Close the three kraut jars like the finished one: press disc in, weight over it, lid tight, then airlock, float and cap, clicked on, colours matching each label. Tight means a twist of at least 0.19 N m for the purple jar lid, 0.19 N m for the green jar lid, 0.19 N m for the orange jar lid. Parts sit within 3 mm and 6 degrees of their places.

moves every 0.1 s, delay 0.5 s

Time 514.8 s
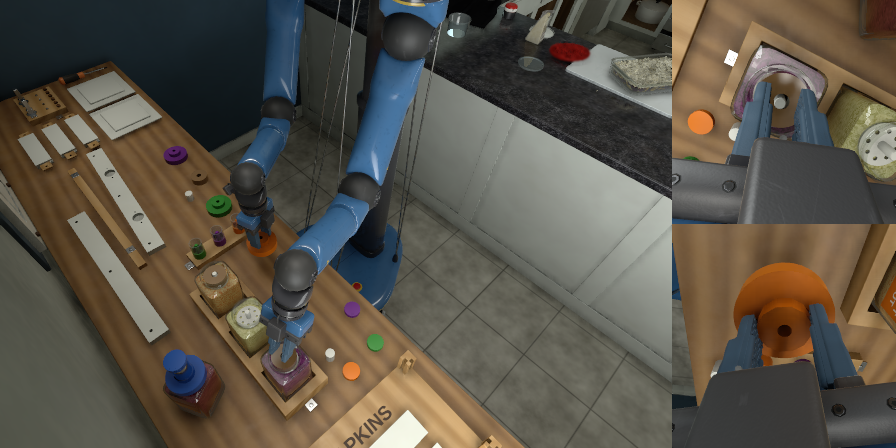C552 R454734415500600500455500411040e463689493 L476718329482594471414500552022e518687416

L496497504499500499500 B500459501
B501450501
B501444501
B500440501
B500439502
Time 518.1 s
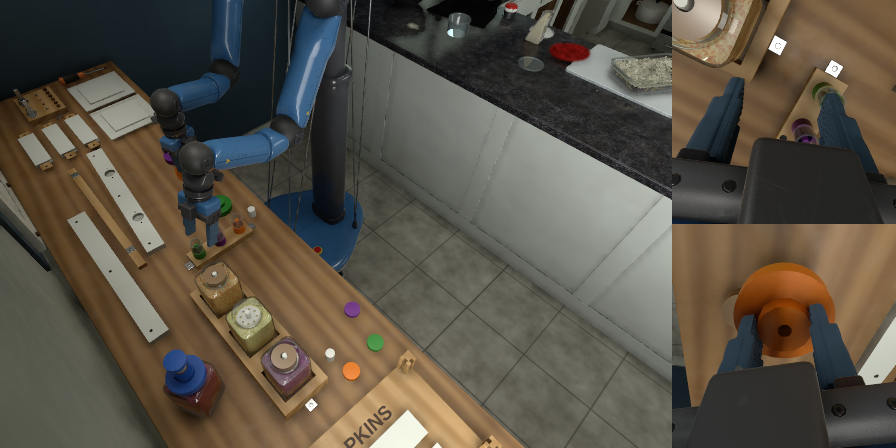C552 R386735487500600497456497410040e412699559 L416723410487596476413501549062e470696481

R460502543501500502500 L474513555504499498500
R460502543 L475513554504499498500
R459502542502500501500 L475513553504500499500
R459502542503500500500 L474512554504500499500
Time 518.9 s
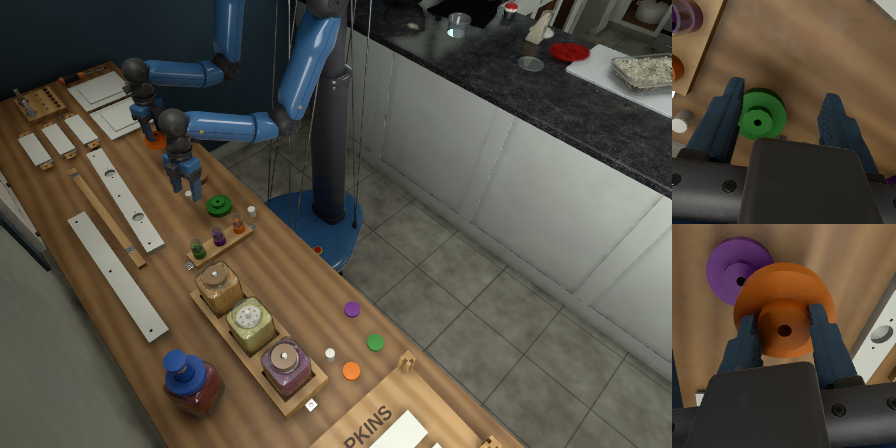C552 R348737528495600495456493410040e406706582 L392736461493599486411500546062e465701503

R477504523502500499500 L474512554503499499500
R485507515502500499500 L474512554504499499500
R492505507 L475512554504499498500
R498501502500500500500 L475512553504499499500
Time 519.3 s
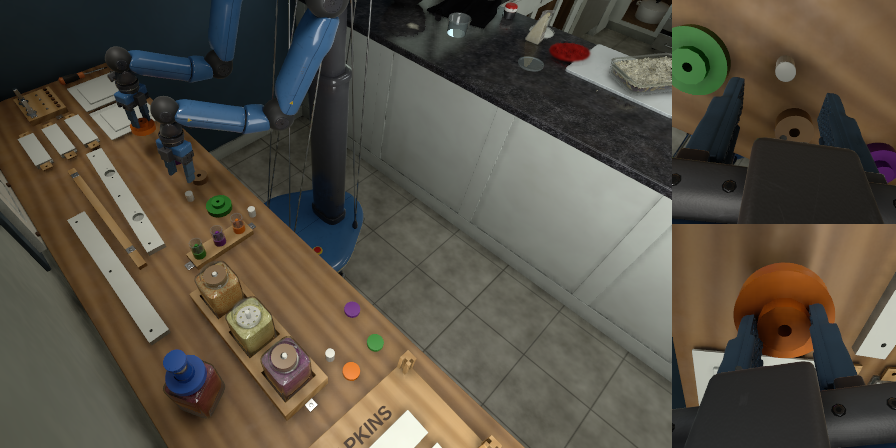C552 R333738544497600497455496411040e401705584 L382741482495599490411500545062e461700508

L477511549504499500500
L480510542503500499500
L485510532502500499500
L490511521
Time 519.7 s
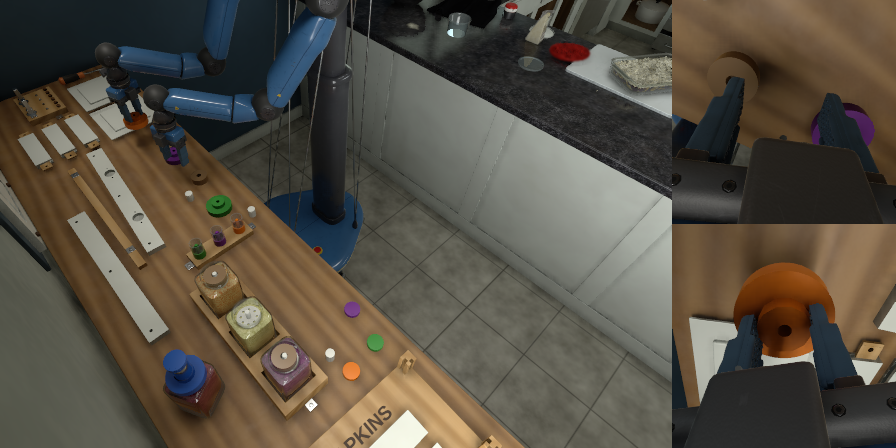C552 R323740554498600500456499410040e395703585 L369747510499600495410501543062e450695517

L495507510501500501500
hold
hold
hold
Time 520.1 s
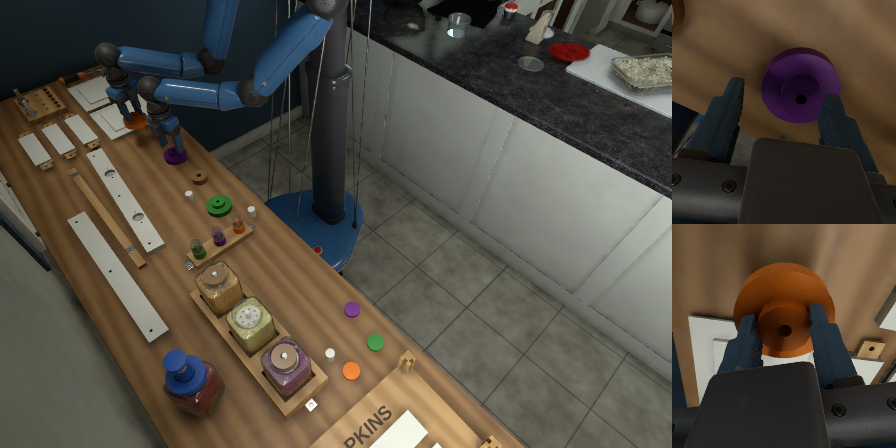C552 R324740554498600500456499410040e395703585 L361751527500600499409501542062e442690522

hold
L499507500
L499514500
L500514499
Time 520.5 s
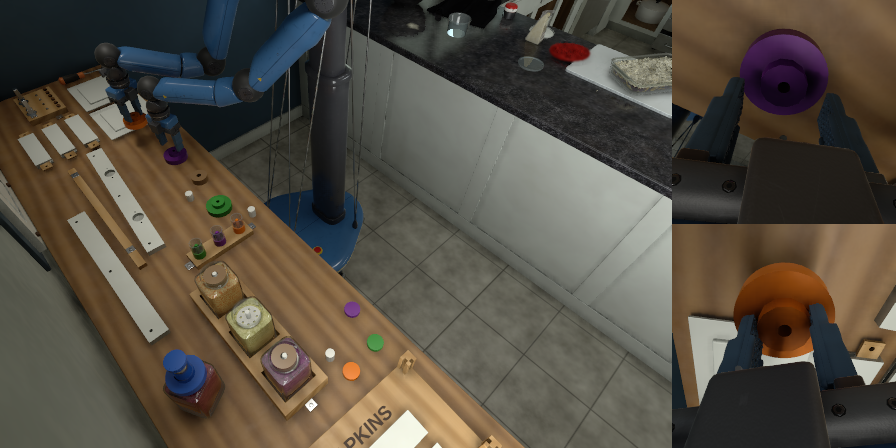C552 R324740554498600500456499410040e395703585 L359754531500600500409500542062e438687524

L500510499
L500508500
L500506500
hold
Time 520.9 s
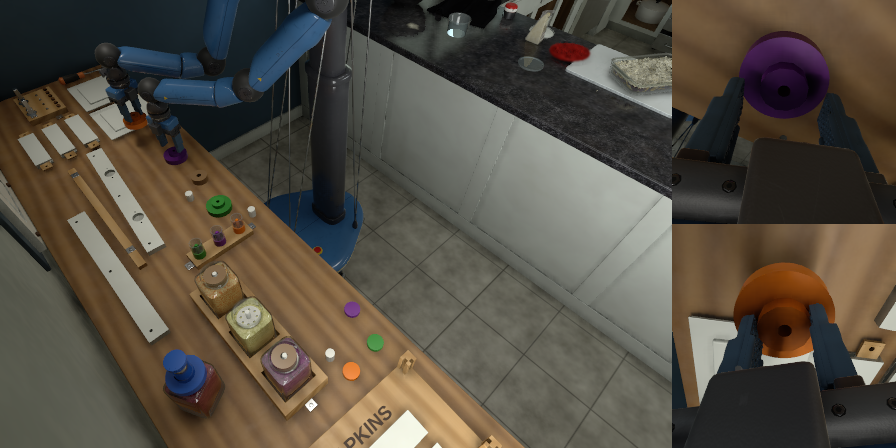C552 R324740554498600500456499410040e395703585 L359756531500600500409500542062e438687524

L501501500
L501500501500500500464
hold
L500500500
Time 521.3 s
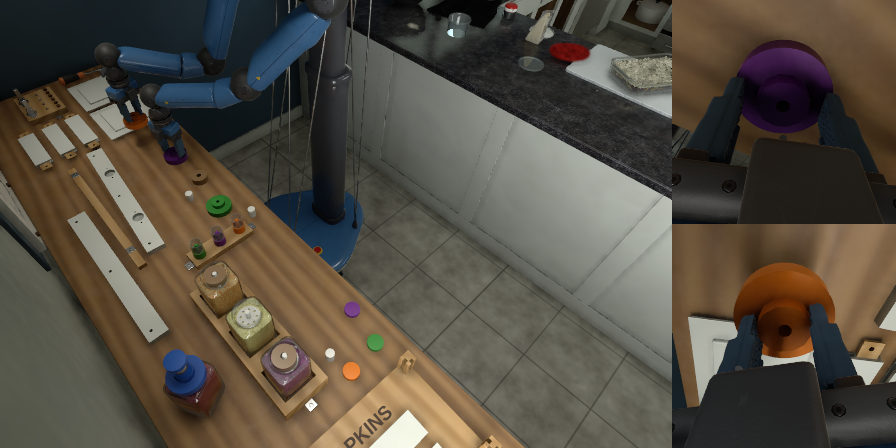C552 R324740554498600500456499410040e395703585 L359761531500600500409500542062e437686524

hold
hold
hold
hold
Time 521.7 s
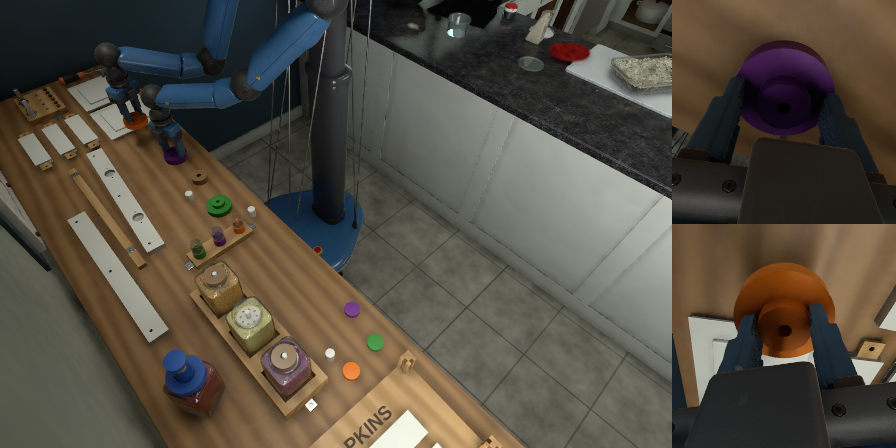C552 R324740554498600500456499410040e395703585 L359761531500600500409500542062e437686524

hold
L500485500
L500470500
L500456500
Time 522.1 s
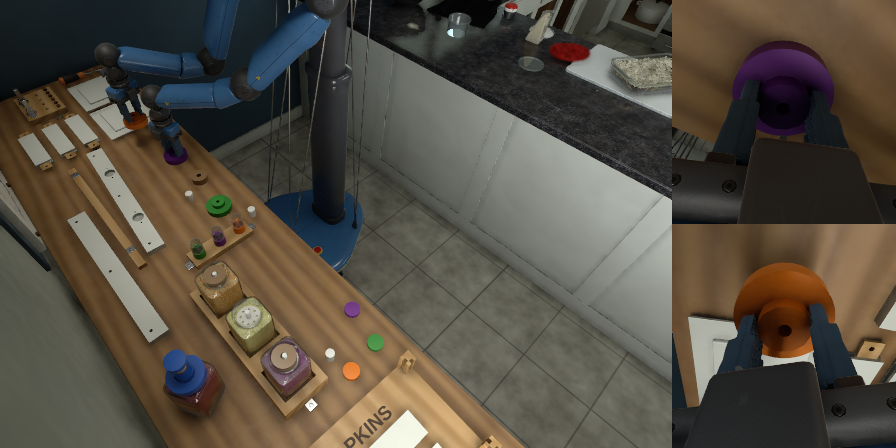C552 R324740554498600500456499410040e395703585 L359762531500600500409500542039e437685524

L501448500
L501455500
L500469500
L500483500
hold
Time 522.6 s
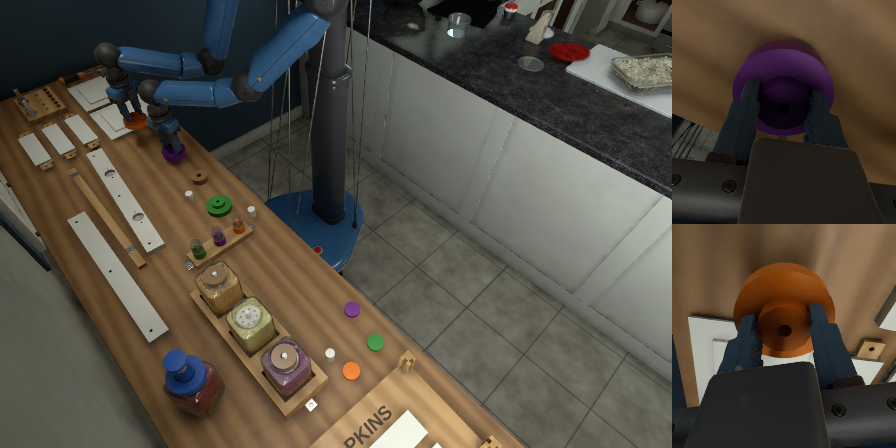C552 R324740554499600500456499410040e395703585 L359753531500600500409500542038e439687524

hold
hold
hold
B500504500
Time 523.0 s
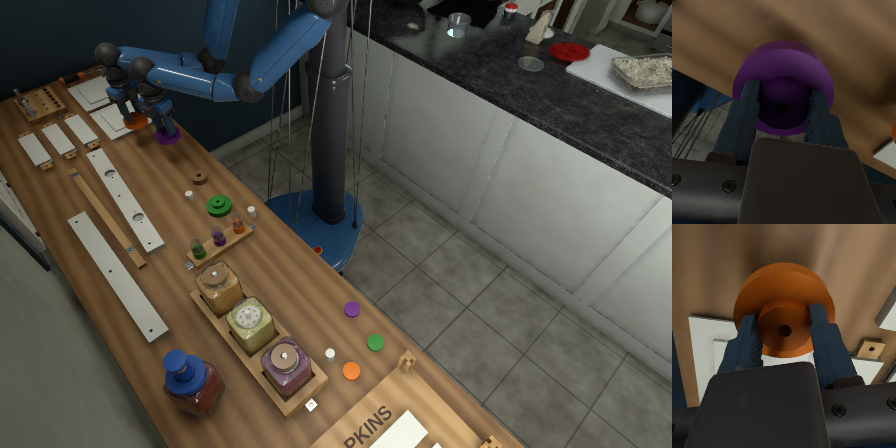C552 R324740554498600500456499410040e395703585 L359736531500600500409500542038e438687524

B500513500
B500523499
B500532499
B500540500
B500547500
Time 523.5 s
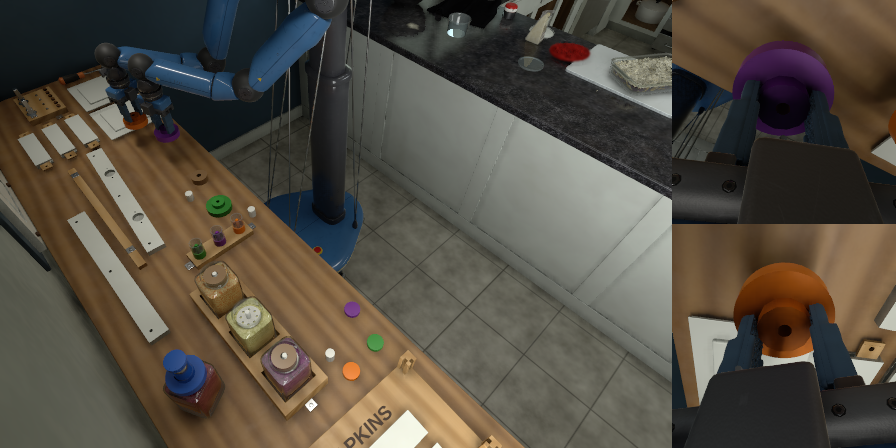C552 R324740554498600500456499410040e395703585 L359735531500600500409500542038e438687524

B500553499
B500558499
B500561499
B500563499
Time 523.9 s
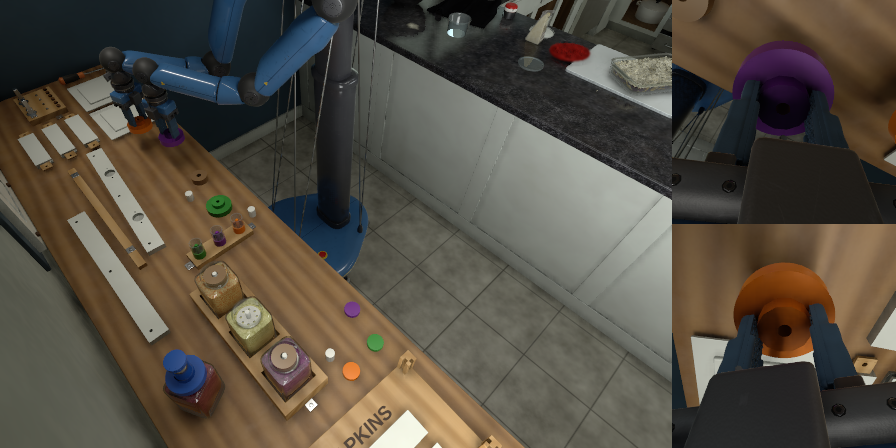C552 R331741546499600499455499411040e401703579 L366735524500600500409500542038e444687518

B501564499
B501564500
B500562500
B500559499
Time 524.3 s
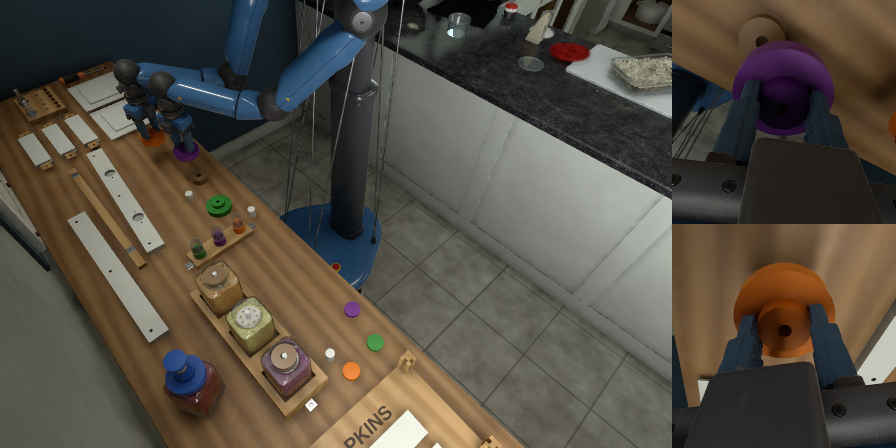C552 R348740528499600499455499411040e417703562 L383735505500600500409500543038e460687501

B500554499
R499500502 B500548500
B500542500
B500535499
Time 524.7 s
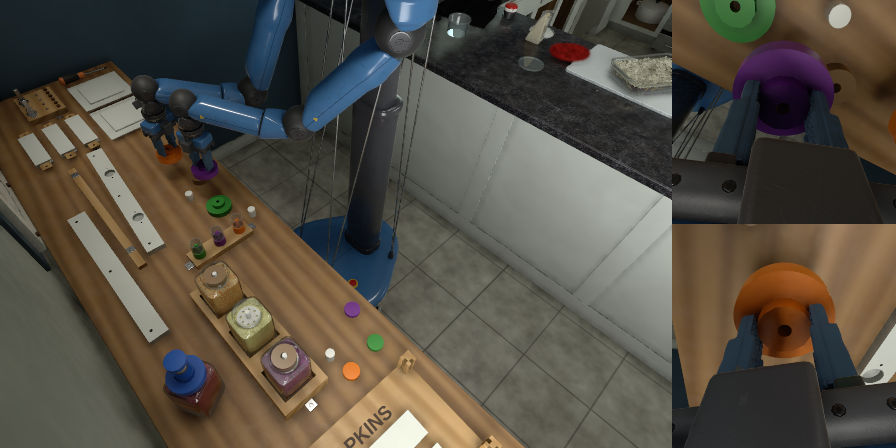C552 R370740505498600500455499411040e441703536 L405735482500600500410500543038e484687475

B500526499
B500517500
B500508500
L498500503
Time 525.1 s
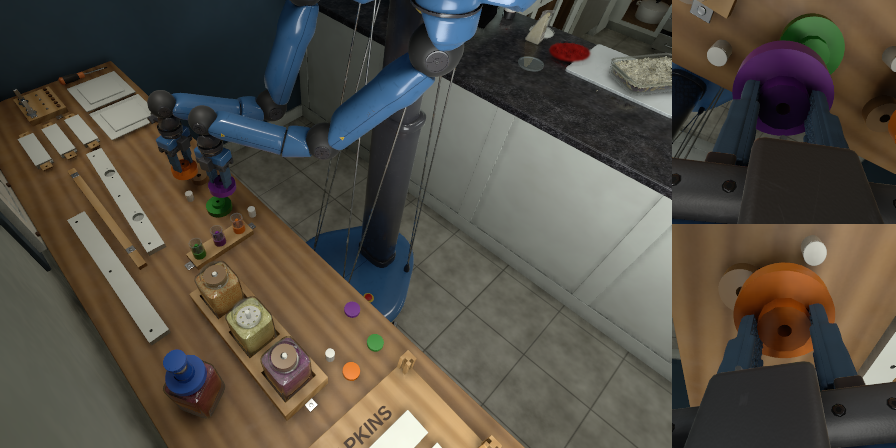C552 R384740490498600500455499411040e453703523 L419735467500600500410500543038e496687462

hold
hold
hold
hold
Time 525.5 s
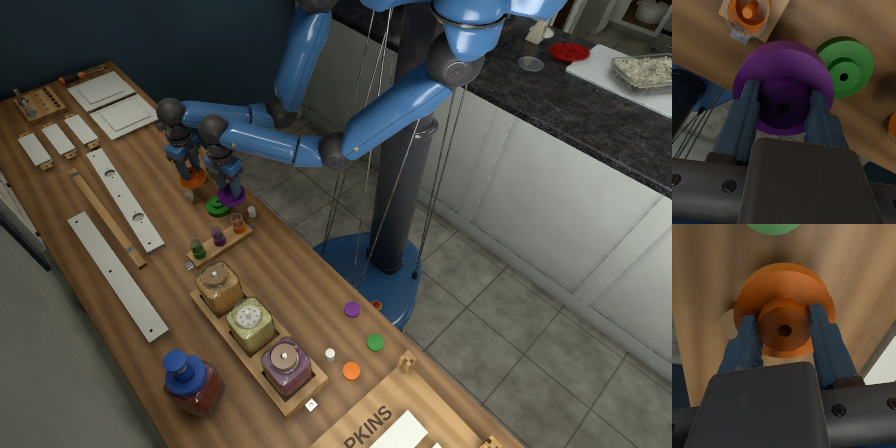C552 R391740482498600500455499411040e462703514 L426735459500600500410500543038e504687453

R506495487500495500500 L506497487500493500500 B500500500
R510492476500490500500 L511494475500485500500
R514489464499486503500 L516492462500477500500
R518486454497482505500 L519491452500471500500
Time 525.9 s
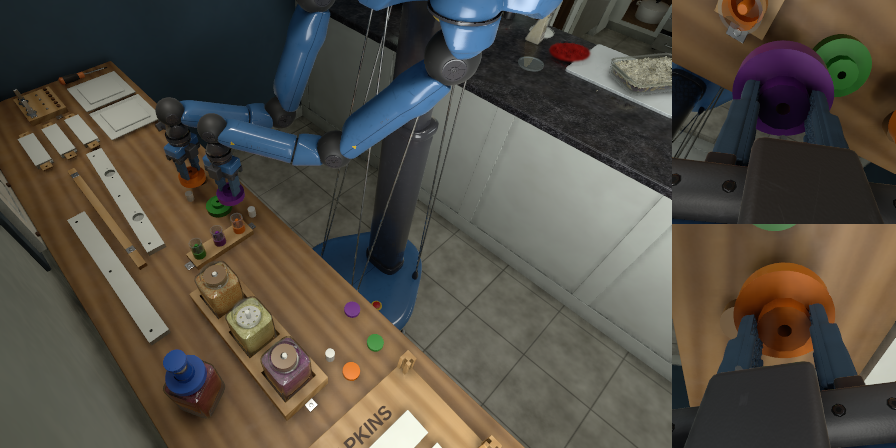C552 R390740484499600499455499411040e462703514 L425735461500600500410500543038e504687453

R521484448497479505500 L522490446500468501500
R521483447498478504500 L523489445500467502500
R521483447498479503500 L523489445500466505500
R521484447499479502500 L522489445499466507500
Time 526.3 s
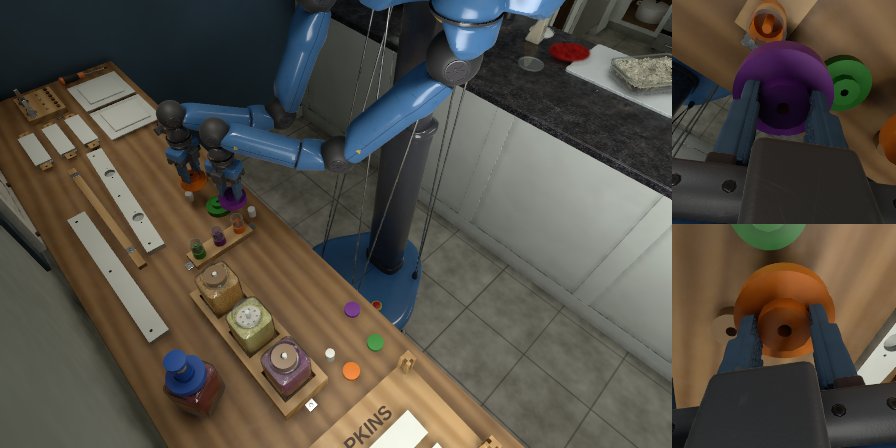C552 R393738476498600499464499407040e462703512 L428733453500600500404500528038e506688450

R521484448499478501500 L522489446499467507500
R521483448499478501500 L522489446500467507500
R521483447499479501500 L523490446500467506500
R521484447500479501500 L522489445500467505500
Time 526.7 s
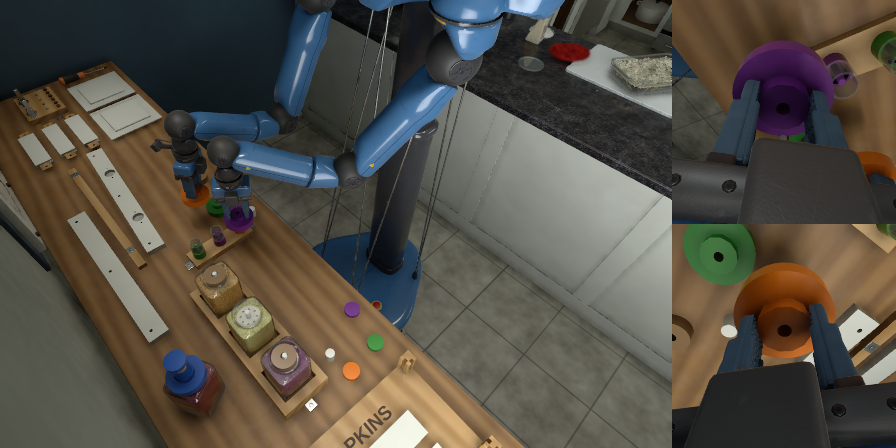C552 R402731453492599494496494400040e464702505 L438729429497600500402497479038e514694441

R521484447502479500500 L522489445501467504500
R520484447504479499500 L522489446502467504500
R520486447506479497500 L522489446502467504500
R521489448508479496500 L522489445501467504500
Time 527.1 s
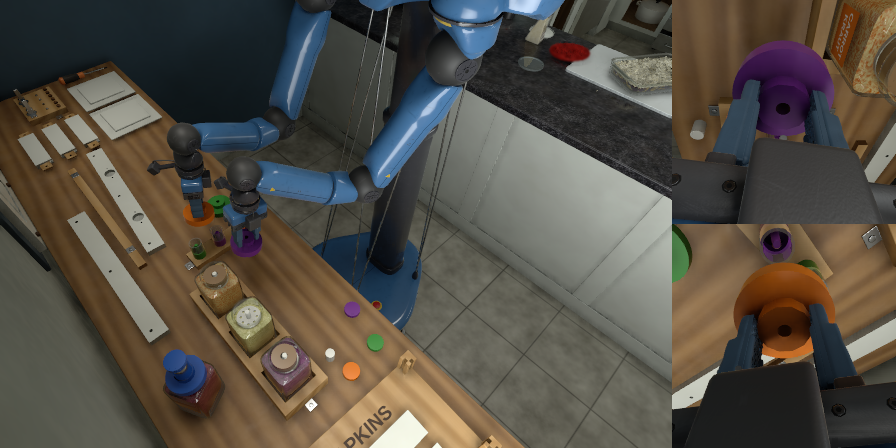C552 R411724430492599491529493404040e463698494 L448724405486599496427487433038e523698433

R519493453506481497500 L522490445502467502500
R516498460501484499500 L522492446504467501500
R512504471499490500500 L522493446505467500500
R507509482499495500500 L522495447506468498500
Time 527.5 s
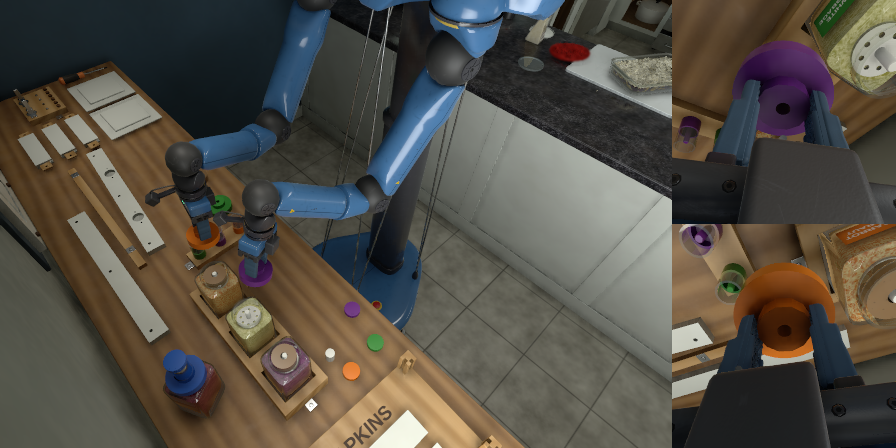C552 R420717406496600494558497419040e461688477 L458719380483598490471486406038e527698425

R503507492 L520498452508471496500
L517500459508476494500
L512504470507484494500
R499500501500500500500 L507508481505491496500
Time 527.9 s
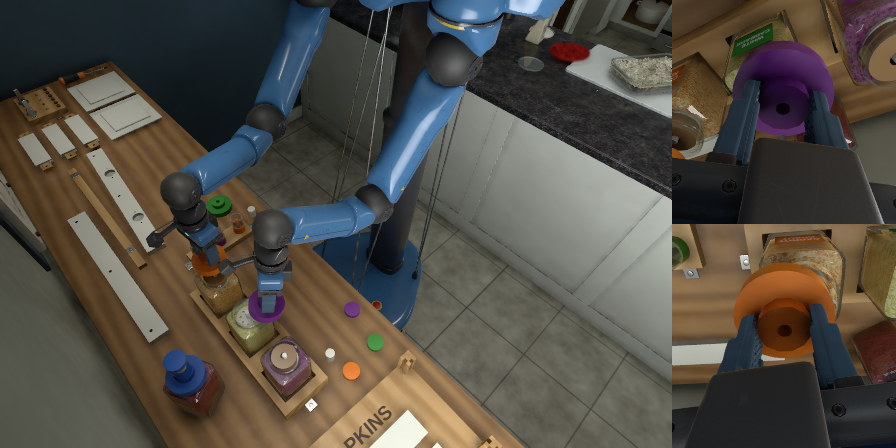C552 R429716385500600500578500438040e461669457 L469715352488598488528492404038e527692410

L504506492502496498500
hold
hold
hold
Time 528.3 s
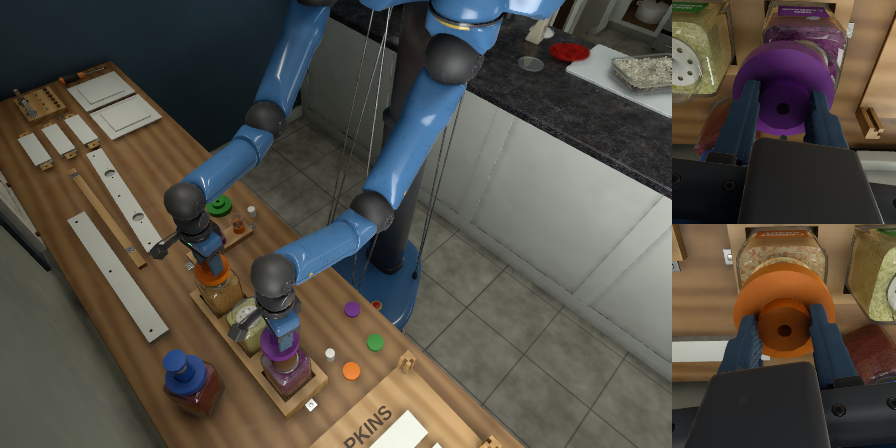C552 R430718383500600500580500439040e461667456 L476715335497600496559499419038e525684398

R500502501 L500503501
R501506501 L500506501
R501508501 L500509501501500500500
R501509500 L500510501
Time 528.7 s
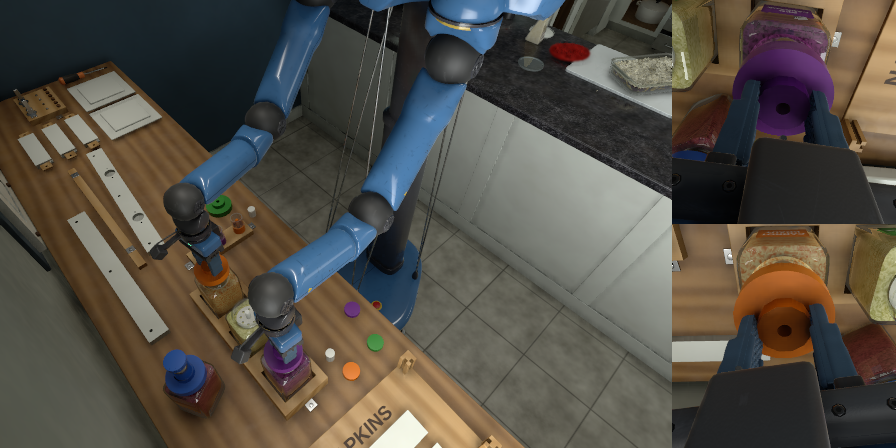C552 R429718383500600500580500440040e461667456 L477718331500600500563500423038e524679393

R500508500 L500509500
R500506500 L500507500
R500503501
R500502501
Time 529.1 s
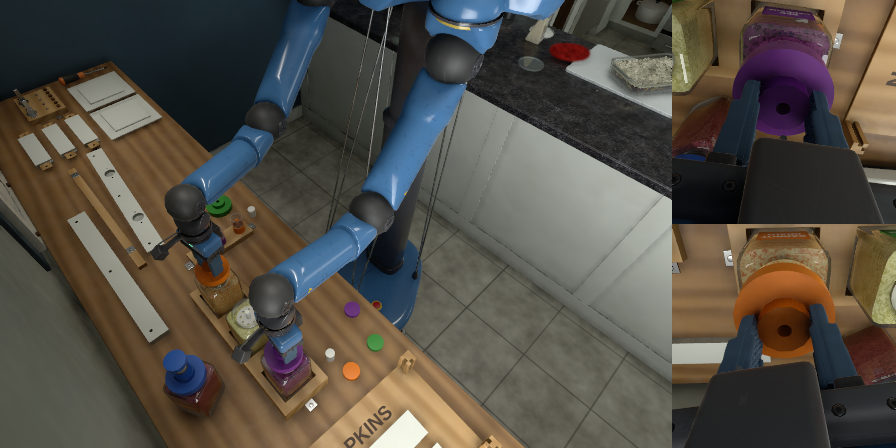C552 R430720383500600500580500440040e461668456 L477720332500600500563500422038e524680394

hold
hold
R500502501500523500500 L500502500500523500500
R500502501500546500500 L500502500500546500500
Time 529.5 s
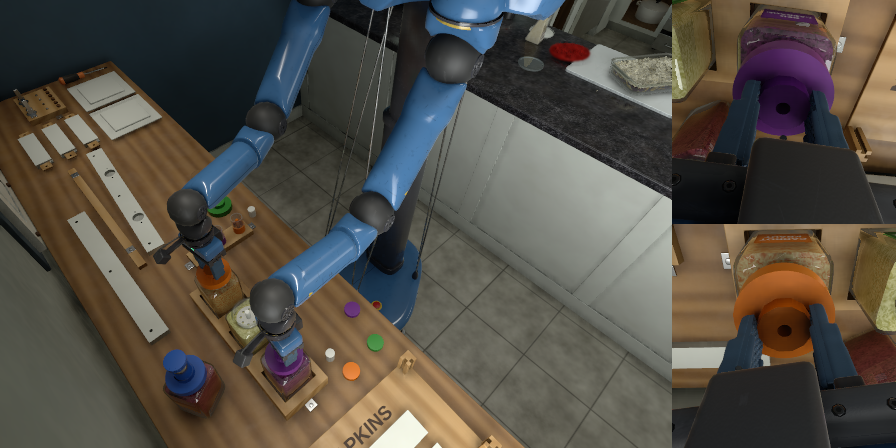C552 R430722383500600500580500440040e461668456 L477723332500600500563500422038e524680394

R500502501500553500500 L500502500500553500500
R500502500500554500500 L500502500500554500500
R500502500500554500500 L500502501500555500500
R500502500500554500500 L500502501500555500500
R500502501500554500500 L500502501500554500500
